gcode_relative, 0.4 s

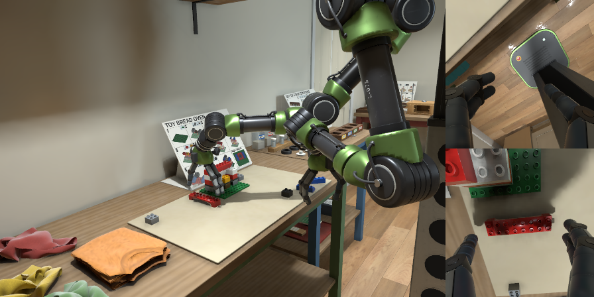R 608 157 870, -1 0 -100, -100 1 1, 126, tips 0 -75 145, 12 74 146, -12 74 146. L 200 78 897, 1 1 -100, -67 -74 -1, 75, tips 0 46 146, 12 -45 147, -12 -45 147. Base. Camera -192 996 1317, 62 -74 -26, -77 -63 -4

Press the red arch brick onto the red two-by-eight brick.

T1 G91 G1 X0.3 Y1.9 Z-32.4 A0.0 B0.0 C0.0 S125.6
T2 G91 G1 X0.0 Y0.0 Z0.0 A0.0 B0.0 C0.0 S75.0
